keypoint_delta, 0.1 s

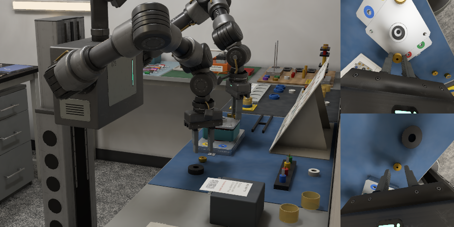R 102 518 1416, 1 100 0, -94 1 -34, 39. L 232 468 1617, 0 100 0, -24 0 97, 24. Base. Camera 566, 0 28 96, 100 0 0

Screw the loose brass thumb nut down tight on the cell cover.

R500500500 L500500500505500516496500484 B500500500
